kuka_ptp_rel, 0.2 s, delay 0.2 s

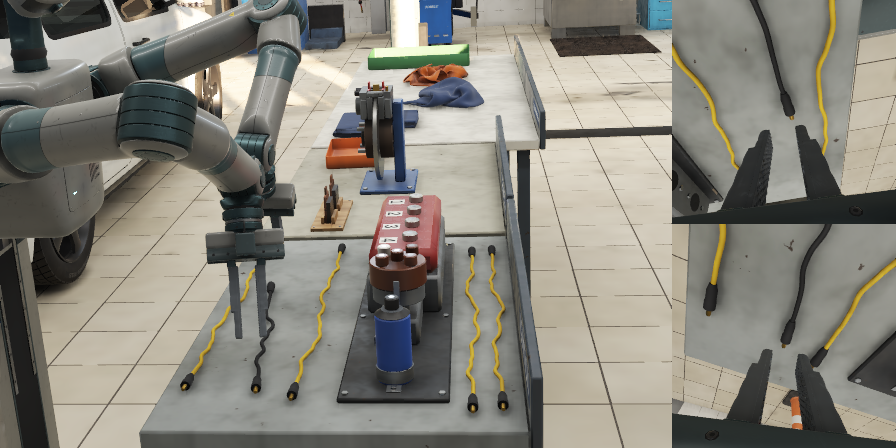R joints 107 35 -126 127 -99 87 -14, 491 -286 95, 7 -43 -90, 97 24 -3, 28. L joints 113 5 -129 117 -77 74 7, 454 110 98, -2 45 -89, -100 1 3, 28. Torso joints 671. Base. Camera 854 -1828 766, -13 95 -30, 99 12 -6

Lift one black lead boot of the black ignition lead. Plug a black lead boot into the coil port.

R: PTP_REL {A1 -0.75, A2 -0.19, A3 -0.28, A4 -0.47, A5 -0.60, A6 -0.36, A7 0.36}
L: PTP_REL {A1 -1.88, A2 0.67, A3 0.99, A4 -0.33, A5 -1.38, A6 1.40, A7 0.89}
